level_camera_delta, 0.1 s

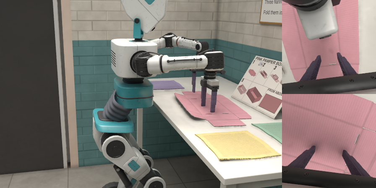R 380 521 1600, 1 100 0, 27 0 -96, 100. L 355 460 1738, 0 100 0, -99 0 -13, 59. Base. Camera 536, 0 27 96, 100 -1 0

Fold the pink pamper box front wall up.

R499501498500499500501 L492496500501500496500 B500500500
